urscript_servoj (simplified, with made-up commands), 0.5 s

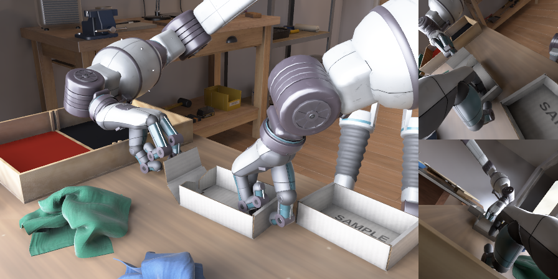R joints 27 52 -8 84 124 -74 -91, 591 -401 30, 16 53 -83, 21 81 55, 12, tips 24 35 133, 26 81 135, 9 55 92. L joints 105 7 -112 75 -69 51 121, 656 -170 3, 10 20 -97, 44 87 22, 0, tips 25 -43 133, 28 -68 133, 8 -56 78. Torso joints 483. Camera 1245 -22 401, -85 -37 -38, -40 92 0
right: servoj([0.4668, 0.9138, -0.1354, 1.4630, 2.1660, -1.2847, -1.5893])
right: rq_move(228)
right: set_thumb([0.024, 0.035, 0.133])
right: set_index([0.026, 0.081, 0.135])
right: set_middle([0.009, 0.055, 0.092])
left: servoj([1.8261, 0.1295, -1.9609, 1.3106, -1.2093, 0.8846, 2.1063])
left: rq_move(255)
left: set_thumb([0.025, -0.043, 0.133])
left: set_index([0.028, -0.068, 0.133])
left: set_middle([0.008, -0.056, 0.078])
set_torso([0.483])

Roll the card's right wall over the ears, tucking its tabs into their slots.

right: servoj([0.4800, 0.8879, -0.1471, 1.4591, 2.1544, -1.2757, -1.5923])
right: set_index([0.025, 0.082, 0.135])
right: set_middle([0.009, 0.055, 0.093])
left: servoj([1.8203, 0.1220, -1.9694, 1.3010, -1.2157, 0.8833, 2.1071])
left: set_thumb([0.026, -0.059, 0.126])
left: set_index([0.030, -0.059, 0.129])
left: set_middle([0.008, -0.055, 0.079])
